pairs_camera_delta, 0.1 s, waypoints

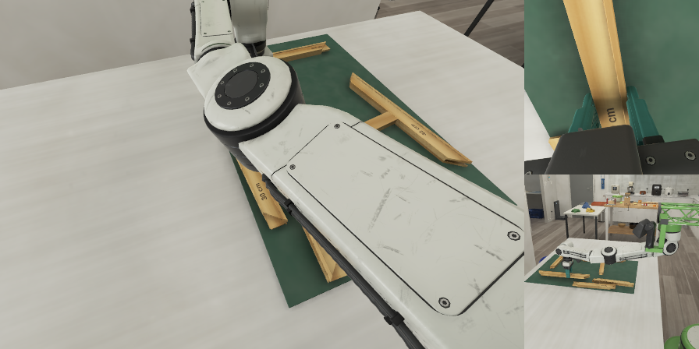R -25 -212 612, 1 55 84, 92 -32 20, 36. Base. Camera 427, 0 -55 -83

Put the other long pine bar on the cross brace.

position x=+5 y=-8 z=-31 rotation rx=-0.1 ry=+6.4 rz=+9.8 grip=-35 | base forward=+0 left=+0 turn_left=+0.0
